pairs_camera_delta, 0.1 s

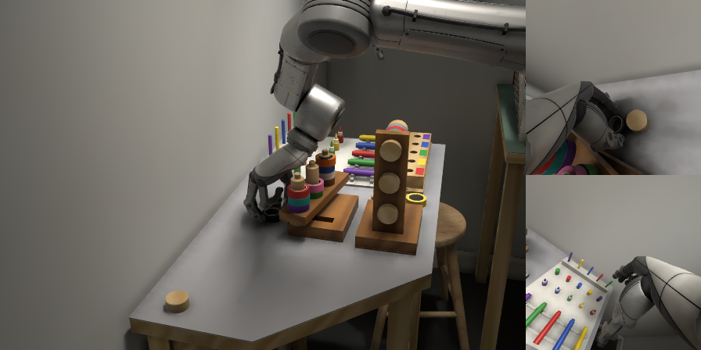R 224 -291 1343, 6 91 42, -95 -9 31, 104, tips 9 -10 133, 25 112 135, 7 113 135, -11 113 131. L 19 74 1139, 5 91 42, 93 -20 31, 37, tips 14 -23 135, 26 -76 136, 7 -77 136, -11 -44 71. Base. Camera 558, -5 -91 -42

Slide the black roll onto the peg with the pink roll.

R: position x=+0 y=+0 z=+0 | L: position x=+0 y=+0 z=+0 rotation rx=+0.0 ry=+0.0 rz=+0.0 grip=-16 thumb thumb_x=+1 thumb_y=-10 thumb_z=-2 index index_x=-1 index_y=+4 index_z=-1 middle middle_x=-1 middle_y=+3 middle_z=-2 ring ring_x=+0 ring_y=+0 ring_z=-2 | base forward=+0 left=+0 turn_left=+0.0
